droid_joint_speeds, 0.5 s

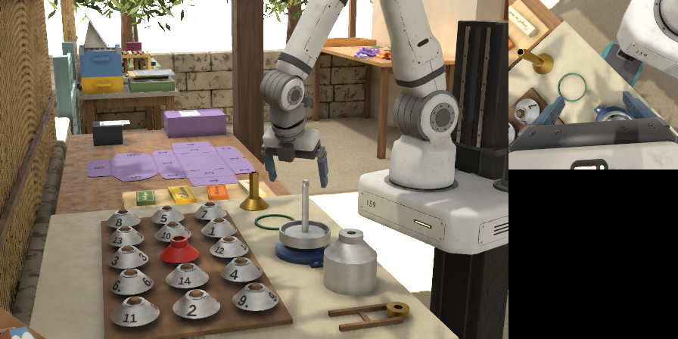R joints 9 15 135 -19 50 -26, 337 -101 119, -34 -20 -92, -53 85 1, 110. Torso joints 509. Camera 1128 961 511, -52 -81 -27, -84 54 -1

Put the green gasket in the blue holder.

[0.23, 0.48, -0.09, -0.61, -0.24, 0.12, 0.00, 0.000]
